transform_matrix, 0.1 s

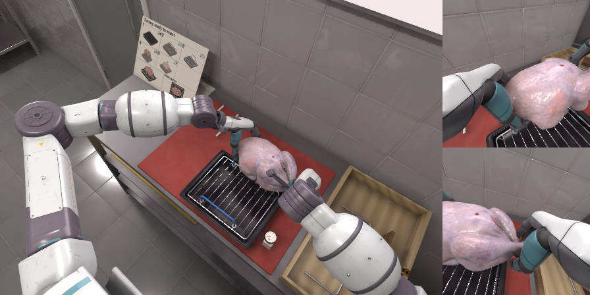R 698 29 161, 7 24 -97, 97 -25 1, 52, tips 17 23 152, 29 100 155, 5 92 153. L 737 243 152, -10 -43 -90, -98 20 1, 74, tips 17 -9 155, 27 -117 157, 5 -89 155. Base. Camera 240 -23 986, 44 35 -83, 63 -78 1
right matrix: 0.239 0.968 0.068 0.698 0.939 -0.249 0.239 0.029 0.248 0.007 -0.969 0.161; gripper: 0.052; thumb: 0.017 0.023 0.152; index: 0.029 0.100 0.155; middle: 0.005 0.092 0.153
left matrix: -0.180 -0.979 -0.096 0.737 -0.882 0.204 -0.425 0.243 0.436 0.008 -0.900 0.152; gripper: 0.074; thumb: 0.017 -0.009 0.155; index: 0.027 -0.117 0.157; middle: 0.005 -0.089 0.155
base: 0.000 0.000 0.000

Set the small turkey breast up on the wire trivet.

right matrix: 0.115 0.993 0.037 0.663 0.959 -0.121 0.258 0.053 0.260 0.006 -0.965 0.167; gripper: 0.037; thumb: 0.023 0.054 0.146; index: 0.030 0.075 0.151; middle: 0.006 0.087 0.152
left matrix: -0.097 -0.994 -0.049 0.678 -0.898 0.109 -0.427 0.260 0.430 0.002 -0.903 0.160; gripper: 0.059; thumb: 0.022 -0.031 0.155; index: 0.029 -0.102 0.159; middle: 0.006 -0.080 0.151
